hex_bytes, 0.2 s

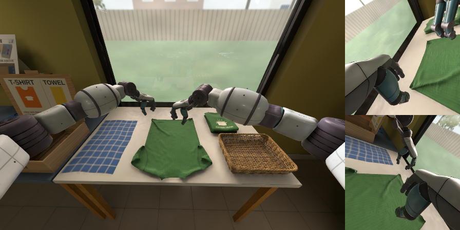R 41 452 595, -4 100 5, -71 -7 70, 50, tips 21 23 153, 30 93 155, 6 93 155. L -178 474 733, -1 100 8, -65 6 -76, 50, tips 21 -23 153, 30 -93 154, 5 -93 154. Base. Head 0 35. Camera 581, 0 57 82, 100 0 0

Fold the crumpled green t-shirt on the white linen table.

9D481C81582181E72493E8008008008008008008008008008097FE8397FF7EF88D94C800800800800800800800800800800800800800800
